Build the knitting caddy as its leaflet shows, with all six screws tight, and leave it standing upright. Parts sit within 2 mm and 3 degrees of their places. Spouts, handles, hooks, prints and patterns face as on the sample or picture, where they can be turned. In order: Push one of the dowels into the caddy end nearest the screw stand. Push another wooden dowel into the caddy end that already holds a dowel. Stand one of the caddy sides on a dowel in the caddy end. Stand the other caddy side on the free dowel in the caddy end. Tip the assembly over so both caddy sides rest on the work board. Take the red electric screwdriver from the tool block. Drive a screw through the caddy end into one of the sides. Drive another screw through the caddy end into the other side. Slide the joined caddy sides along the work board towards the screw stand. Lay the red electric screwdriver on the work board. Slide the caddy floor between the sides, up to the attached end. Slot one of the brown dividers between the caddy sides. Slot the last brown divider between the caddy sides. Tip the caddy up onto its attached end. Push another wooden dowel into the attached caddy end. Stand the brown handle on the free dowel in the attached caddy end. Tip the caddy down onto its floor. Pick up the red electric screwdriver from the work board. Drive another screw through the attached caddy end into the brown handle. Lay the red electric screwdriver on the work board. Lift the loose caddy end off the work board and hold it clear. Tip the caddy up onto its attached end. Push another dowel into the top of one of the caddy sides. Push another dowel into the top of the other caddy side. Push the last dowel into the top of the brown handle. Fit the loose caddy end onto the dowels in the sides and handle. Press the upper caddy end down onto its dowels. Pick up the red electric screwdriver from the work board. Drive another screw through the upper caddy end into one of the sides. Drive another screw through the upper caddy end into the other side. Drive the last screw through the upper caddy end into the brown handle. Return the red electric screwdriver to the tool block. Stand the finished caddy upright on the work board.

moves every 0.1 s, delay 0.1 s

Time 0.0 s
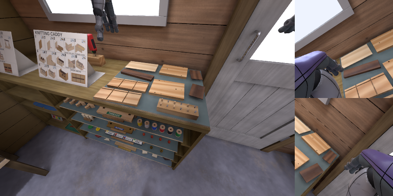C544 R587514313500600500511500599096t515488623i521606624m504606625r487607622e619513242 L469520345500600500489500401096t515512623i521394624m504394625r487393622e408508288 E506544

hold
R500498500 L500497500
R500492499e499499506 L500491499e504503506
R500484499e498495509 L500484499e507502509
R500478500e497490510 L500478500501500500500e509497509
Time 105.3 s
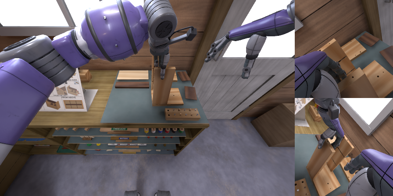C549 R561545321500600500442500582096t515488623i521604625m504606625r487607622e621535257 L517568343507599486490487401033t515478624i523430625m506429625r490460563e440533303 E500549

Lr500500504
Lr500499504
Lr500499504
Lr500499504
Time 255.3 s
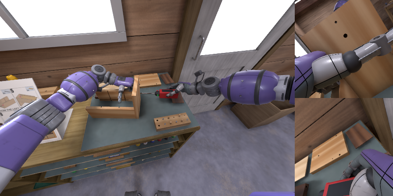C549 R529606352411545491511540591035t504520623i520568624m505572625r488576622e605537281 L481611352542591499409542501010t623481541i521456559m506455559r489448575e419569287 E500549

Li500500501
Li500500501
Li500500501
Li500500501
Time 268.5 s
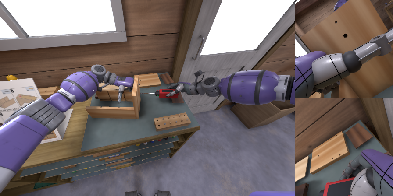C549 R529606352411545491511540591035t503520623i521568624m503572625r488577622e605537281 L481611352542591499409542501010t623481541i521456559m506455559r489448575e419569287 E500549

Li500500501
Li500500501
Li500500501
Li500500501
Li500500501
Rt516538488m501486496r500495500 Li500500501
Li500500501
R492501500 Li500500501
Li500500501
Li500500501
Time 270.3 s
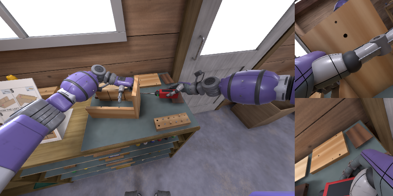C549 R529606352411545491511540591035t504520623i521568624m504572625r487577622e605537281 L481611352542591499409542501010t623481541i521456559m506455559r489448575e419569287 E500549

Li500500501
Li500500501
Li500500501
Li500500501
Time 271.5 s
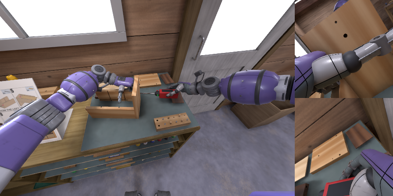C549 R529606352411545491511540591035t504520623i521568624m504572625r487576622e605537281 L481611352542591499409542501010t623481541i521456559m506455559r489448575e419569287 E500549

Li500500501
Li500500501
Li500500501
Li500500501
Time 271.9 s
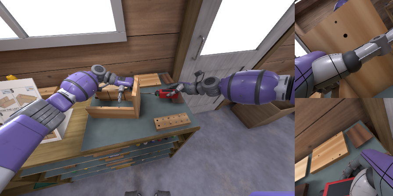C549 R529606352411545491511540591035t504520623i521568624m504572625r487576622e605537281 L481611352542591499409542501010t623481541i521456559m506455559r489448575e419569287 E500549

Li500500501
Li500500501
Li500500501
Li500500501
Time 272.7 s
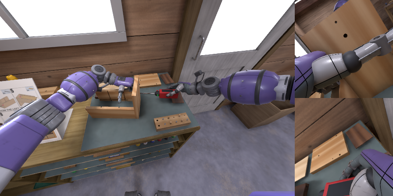C549 R529606352411545491511540591035t504520623i521568624m504572625r487576622e605537281 L481611352542591499409542501010t623481541i521456559m506455559r489448575e419569287 E500549

Li500500501
Li500500501
Li500500501
Li500500501
Li500500501
Li500500501
R492500500 Li500500501
Li500500501
Li500500501
R492501499 Li500500501
Li500500501
Li500500501
Li500500501
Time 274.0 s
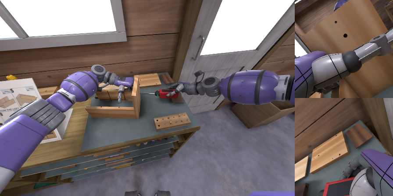C549 R529606352411545491511540591035t504520623i521568624m504572625r487576622e605537281 L481611352542591500409542501010t623481541i521456558m506455559r489448575e419569287 E500549

Li500500501
L504513497i500500501
Li500500501
R491500499e498502502 L505513498i500500501
R490500499e497502503 L506513498i500500501
R489500498e497501503 L506513498i500500501
Rt514538488i499483495m500488497r501494499 L506513499i500500501
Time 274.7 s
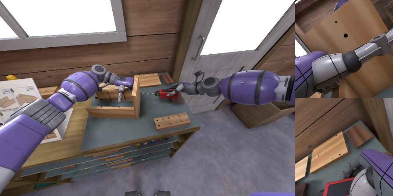C549 R529606352411545491511540591035t503520623i521568624m504572625r487576622e605538281 L482611353543590500410543501010t623481541i521456558m506455559r489448575e420569288 E500549

R488501498
L506513498
Li500500501
R488501499
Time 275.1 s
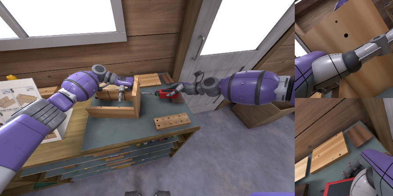C549 R529606352411545492512540591035t502520623i520568624m504572625r488577622e605537281 L482611353543590500410543501010t623481541i521456558m506455558r489448575e420569288 E500549

hold
hold
R488501498
hold
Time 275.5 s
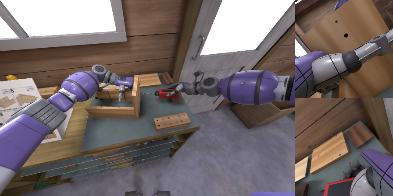C549 R528606352411545492512540591035t502520623i520568624m504573625r488577622e605538281 L482611353543590500410543501010t623481541i521456558m506456558r489448575e420569288 E500549

R488501498
hold
R488500498
R487500498
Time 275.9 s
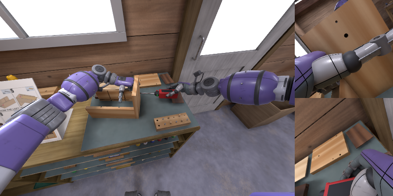C549 R528606352411545492512540591035t502520623i520568624m504573625r488577622e605537281 L482611353543590500410543501010t623481541i521456558m506456558r489448575e420569288 E500549

hold
hold
Li500500501
hold
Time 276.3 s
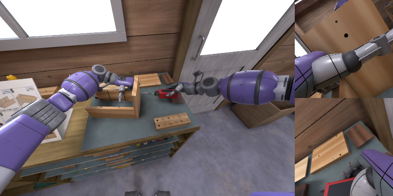C549 R528606352411545492512540591035t502520623i520568624m504573625r488577622e605537281 L482611353543590500410543501010t623481541i521456558m506456558r489448575e420569288 E500549

hold
hold
hold
Li500500501
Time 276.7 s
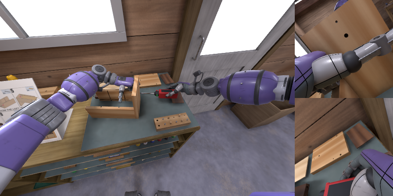C549 R528606352411545492512540591035t502520623i520568624m504573625r488577622e605537282 L482611353543590500410543501010t623481541i521456558m506456558r489448575e420569288 E500549

R489501499 L505513498
R490501499 L504512498
R491501499
R492501499
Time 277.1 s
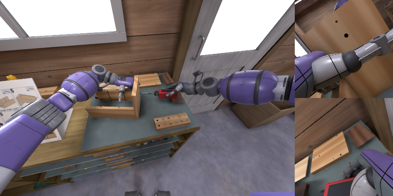C549 R528606352411545492512540591035t502520623i520568624m504573625r488577622e605538282 L482611353543590499410543501010t623481541i520456558m506456558r489448575e420569288 E500549

R493501499 L504512499i500500501
L503511499i500500501
R494502499 Li501500500
R495502499 Li501500500
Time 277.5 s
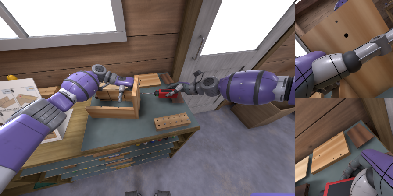C549 R528606352411545491511540591035t503520623i520568624m504573625r488577622e605538281 L482611353543591499409543501010t623481541i521456558m506455558r489448575e420569288 E500549

R496501500 Li500499500
L502510499i499500500
R497501501
Rt513538488i500482494 Li500501500
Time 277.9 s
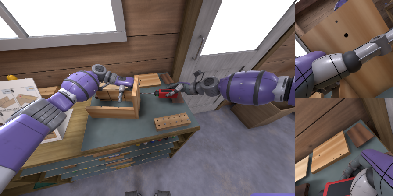C549 R528606352411544491511541591035t504520623i520568625m504573625r488577622e605538281 L482611353542591499409542501010t623481541i520456558m506455559r489448575e420569288 E500549

R498501500e498497502 L502510499
R499501500e497497504
R499501501 L501509499
R500502501 L501509500
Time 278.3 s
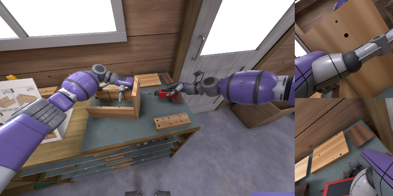C549 R528606352411544490510541591035t504520623i521568625m504572625r488576622e605538282 L482611353542591499409542501010t623481541i520456558m506455559r489448575e420569288 E500549

R501501501t511538488
R501501501 L501509500
hold
R501501502 L501508500
hold
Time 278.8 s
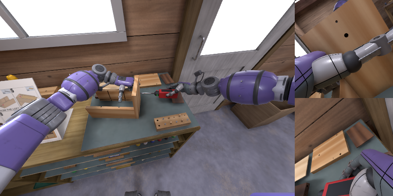C549 R529606352411544490510541591035t505520623i521568625m504572625r488576622e605538282 L482611353542591499409542501010t623481541i520456558m506455559r489448575e420569288 E500549

R501501501t509538487
hold
hold
Rt508537487
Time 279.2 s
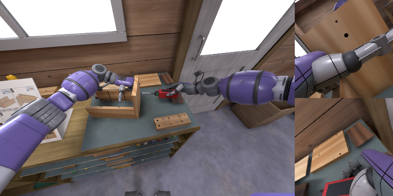C549 R529606352411544490510541590035t505520623i521568625m504572625r488576622e605538282 L482611353542591499409542501010t623481541i520456558m506455559r489448575e420569288 E500549

hold
R502501501
hold
hold
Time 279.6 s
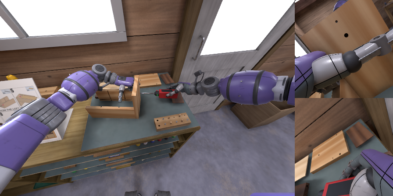C549 R529606352411544490510541590035t504520623i521568625m504572625r488576622e605538281 L482611353542591499409542501010t623481541i520456558m506455559r489448575e420569288 E500549

Rt508537488
hold
hold
hold
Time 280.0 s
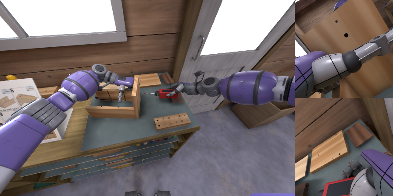C549 R529606352411544490510541590035t504520623i521568625m504572625r488576622e605538281 L482611353542591499409542501010t623481541i520456558m506455559r489448575e420569288 E500549

R499500500
R498500500t507537488 L502509500
R498500500 L503509500
R498500500
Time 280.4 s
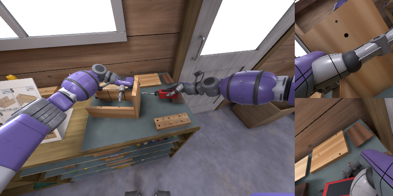C549 R529606352411544490510541590035t503520623i521568625m504572625r488576622e605538282 L482611353542591499409542501010t623481541i520456558m506455559r489448575e421569288 E500549

R497500500 L504509499
R496500500 L504510499
L505510499
R495500499
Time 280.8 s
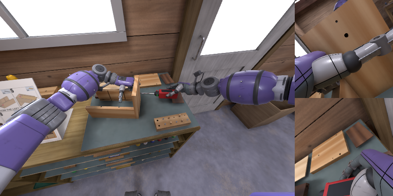C549 R528606352411544491511541590035t502521623i521568624m504573625r488577622e605537282 L482611353542591500409542501010t623481541i520457558m506455559r489448575e421569288 E500549

R494500499 L505510499
R493500499 L506510499
R492500499 L506511499
R491500498 L507511499
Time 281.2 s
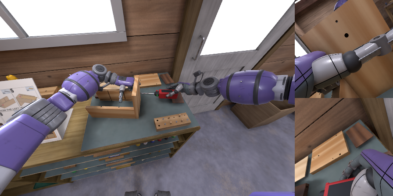C549 R528606352411545492512541591034t500521622i521567624m504573625r488578622e604537282 L483611353543590500410543501010t623481541i520457557m506456558r489448575e421569288 E500549

R490500498 L507511499
R490500498 L508511499
R489499498t513536489i499485496 L508512499
R488499497e497503503 L508512499
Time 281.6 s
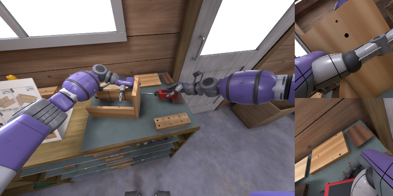C549 R528606353411545493513540591034t498521622i521566624m504572624r488578622e604537282 L483611353543590500410543501009t623481541i520457556m506456558r489448575e421569288 E500549

Rt519537489i500484495r500494499e497504503 L509512499
R487500497 Li500500501
hold
Li500499502
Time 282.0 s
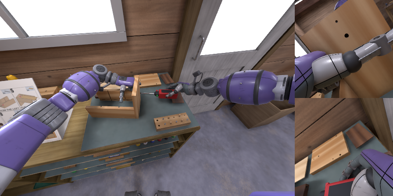C549 R528606352411545493513540591034t499520622i521566624m505572624r488578622e604537282 L483611353543590500410543501009t623481541i520458555m506455559r489448575e421569288 E500549

hold
hold
Li500499502
Lm500500501
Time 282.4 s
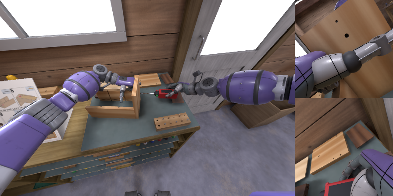C549 R528606352411545493513540591034t499520622i521566624m505572624r488578622e604537282 L484611353543590500410543501009t623481541i520458554m506455559r489448575e421569288 E500549

hold
hold
hold
Li500500501
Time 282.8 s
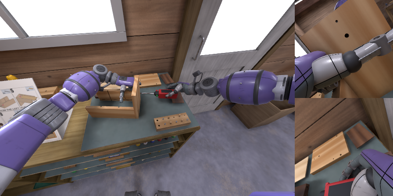C549 R527606352411545493513540591034t499520622i521566624m505572624r488578622e604537282 L484611353543590499410543501009t623481541i519458554m506455559r489448575e421569288 E500549

hold
hold
hold
hold
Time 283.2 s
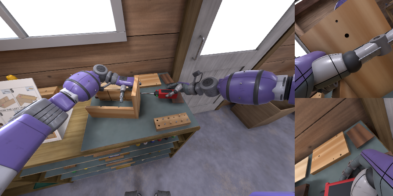C549 R527606352411545493513540591034t499520622i521566624m505572624r488578622e604537282 L484611353543590499410543501009t623481541i519459553m506455559r489448575e421569288 E500549

Li500499501
hold
L506513499
hold
R487501497 L506512499
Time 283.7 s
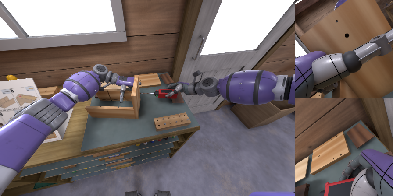C549 R527606352411545493513540591034t499520622i521566624m505572624r488578622e604537282 L484611353543590499410543501009t623481541i519459553m506455559r489448575e421569288 E500549

R486501497 L507512499
R485500497 L508512499i500500501
L509512499
R484500497
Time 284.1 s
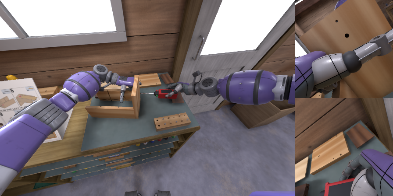C549 R527606352411545493513539591034t498520622i521566624m505573624r488578622e604537282 L484611353544590499410544501009t623481541i519459552m506455559r489448575e421570288 E500549

L509512499
hold
L509512499
hold
hold
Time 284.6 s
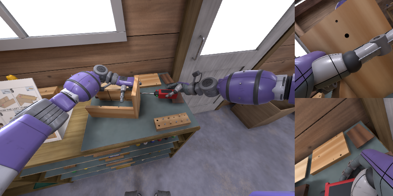C549 R527606353411546493513539591033t497520622i521565623m505573624r488578622e604537282 L484611353544590499410544501008t623481541i519459552m506455559r489448575e422570288 E500549

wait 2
R484500496 L509512499i500500501
L510512499
R483500496 L511512499
R482500496 L511512499
R481500496 L511512499
R481500495 L511512499i500499501
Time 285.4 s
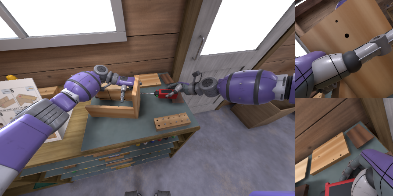C549 R527606353411546494514539591033t496521621i521565623m505573624r488579622e604536282 L485610353545589499411545501008t623481541i518460551m506455559r489448575e422570288 E500549

hold
hold
R480501495
L510512499
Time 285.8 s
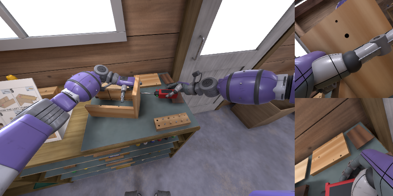C549 R527606353411546494514538591033t495521621i521565623m505573623r488579622e604536282 L485610353545589499411545501008t623481541i518460551m506456559r489448575e422570288 E500549

Li500500501
hold
hold
R482501495
